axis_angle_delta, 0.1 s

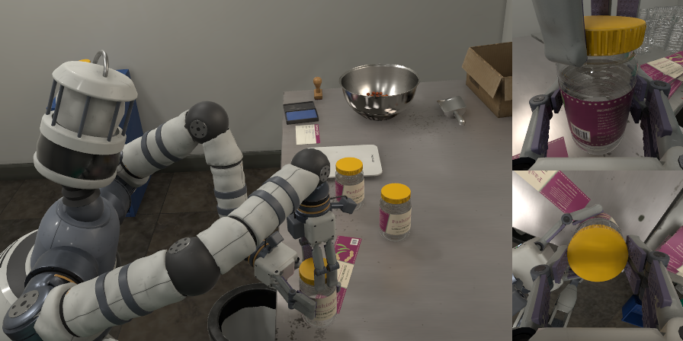R 502 -21 163, 0 0 -100, 44 -90 0, 66. L 508 -26 96, 76 -63 -14, -64 -77 0, 67. Camera 523 -905 948, -11 84 -53, 99 7 -10

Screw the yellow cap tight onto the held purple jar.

right position: 0.0 -0.1 -0.1; rotation: 0.00 0.00 -1.00 1.0; gripper: 5.8
left position: 0.0 0.1 0.1; rotation: -0.52 -0.75 0.41 0.2; gripper: 5.8
